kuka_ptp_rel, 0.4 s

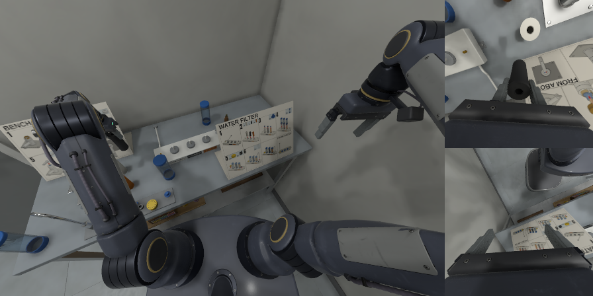R joints 34 -9 20 89 -16 95 -16, 316 -371 394, 0 0 -100, 0 100 0, 110. L joints 2 43 -47 64 22 64 -46, 555 480 173, 17 -1 -99, 6 100 0, 40. Torso joints 575. Base. Camera 46 -5 720, 59 -4 -80, -7 -100 0

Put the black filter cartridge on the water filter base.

R: PTP_REL {A1 -0.01, A2 0.00, A3 0.01, A4 -0.04, A5 0.00, A6 0.05, A7 0.01}
L: PTP_REL {A1 -13.39, A2 0.09, A3 -2.41, A4 5.88, A5 -1.76, A6 -2.43, A7 10.02}
L: GRIP(34.4)
